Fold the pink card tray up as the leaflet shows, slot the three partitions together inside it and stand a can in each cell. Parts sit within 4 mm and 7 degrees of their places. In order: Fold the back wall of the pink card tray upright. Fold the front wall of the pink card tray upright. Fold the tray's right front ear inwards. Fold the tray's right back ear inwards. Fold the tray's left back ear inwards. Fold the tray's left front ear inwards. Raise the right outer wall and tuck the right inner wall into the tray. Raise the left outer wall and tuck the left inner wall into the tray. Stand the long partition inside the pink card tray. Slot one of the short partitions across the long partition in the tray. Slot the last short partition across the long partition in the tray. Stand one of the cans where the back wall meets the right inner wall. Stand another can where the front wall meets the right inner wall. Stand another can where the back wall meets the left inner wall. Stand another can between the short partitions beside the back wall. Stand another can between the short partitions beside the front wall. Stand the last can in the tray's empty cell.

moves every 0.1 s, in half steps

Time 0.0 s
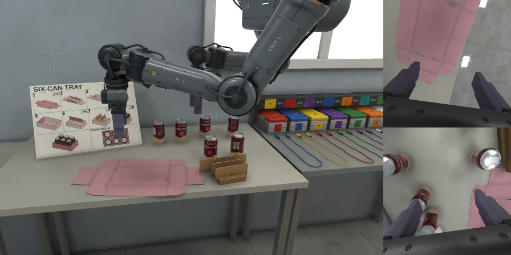C521 R504581510500600500517500401094e589534539 L445576439500600500516500401094e528538409

hold
L496498500499502503500
L480490497496510509500
L456474494490526519500
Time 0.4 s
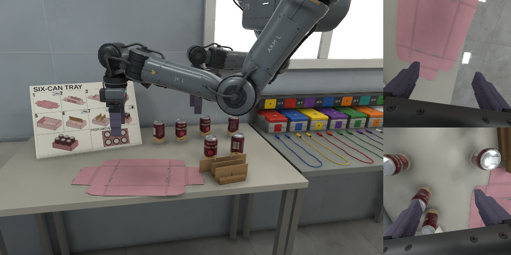C521 R504581510500600500517500401094e589534539 L443575439497600499513499401094e527538408

L430456493483544532500
L408438493476560543500
L394418501465574549500
L389402513456588553500
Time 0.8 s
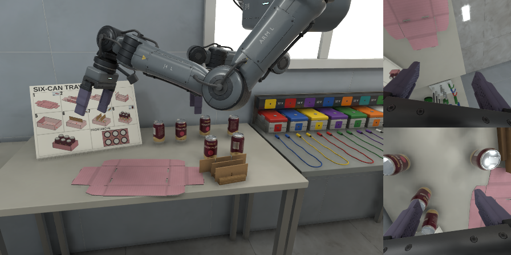C521 R504581510500600500517500401094e589534539 L420559439459590488466472410094e518534400

L395394525447598554500
L411396537436606550500e444444426
L431408544427610546500e447438424
L454430545421608538500e453430421
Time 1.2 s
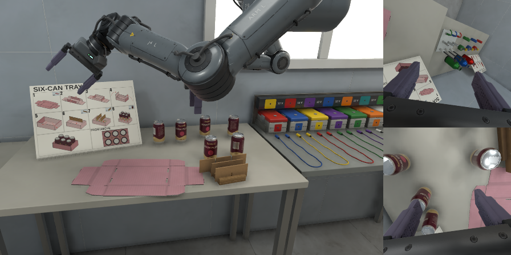C521 R504581510500600500517500401094e589534539 L403538447422563499438424482094e506521384

L478458535419604531500e458422423
L497484520418598522500e468420424
L512508498424590514500e477422428
L520524478430578506500e485428435
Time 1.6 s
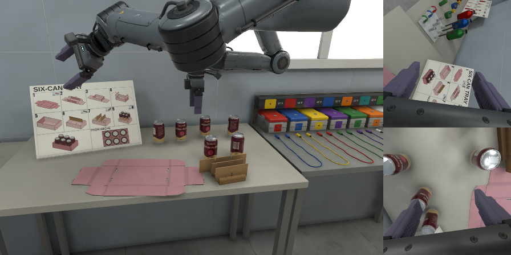C521 R504581510500600500517500401094e589534538 L403536449420557520468432566094e498504368

L525532462436566500500e491434446
L526532456449554498500e497442456
L523528458461540496500e500454466
L518520465472526495500e499468478
